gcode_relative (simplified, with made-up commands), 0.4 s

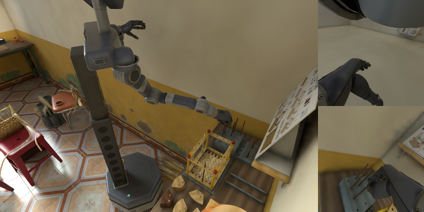R 604 -336 188, 27 -3 -96, 92 -27 27, 0, tips 17 43 122, 16 61 126, 4 50 122, -10 40 66, -21 39 59. L 280 318 600, 89 -2 -45, -35 58 -73, 96, tips 15 12 123, 21 -106 124, 4 -106 125, -13 -107 122, -28 -104 102. Base. Camera -6 -992 980, 23 76 -62, 95 -32 -5

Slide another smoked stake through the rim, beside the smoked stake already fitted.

T1 G91 G1 X0.1 Y0.2 Z0.8
T1 M100 (index) 0.0 -1.3 -0.8
